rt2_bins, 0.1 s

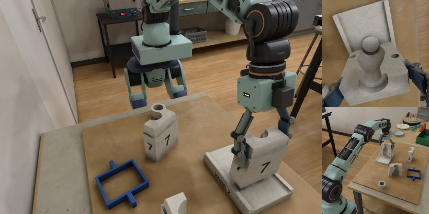R 778 20 941, 25 2 -97, -7 100 0, 109. Base. Camera 1015 -287 1308, -78 23 -58, 31 95 -4

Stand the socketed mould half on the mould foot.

0 128 128 128 128 128 128 74 128 128 128
